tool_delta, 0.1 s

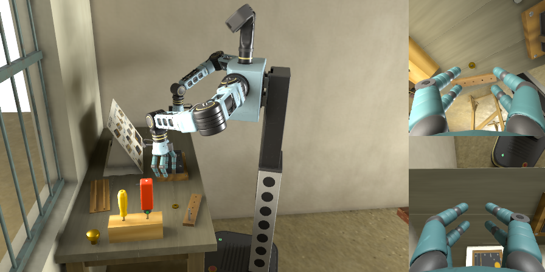R -139 729 1803, -1 100 1, 13 1 -99, 28, tips 19 -22 131, 19 22 131, -19 22 131, -19 -22 131. L -143 675 1178, 14 99 -6, 37 0 93, 54, tips 19 35 131, 19 -35 131, -19 -36 130, -19 35 131. Base. Camera 830, 1 40 92, 100 -2 0

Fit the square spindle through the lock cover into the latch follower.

R500500500500500500501t500499500i500500500m500500500r500500500 L508517540501498511501t500500500i500499500m500500500r500501500 B500500500
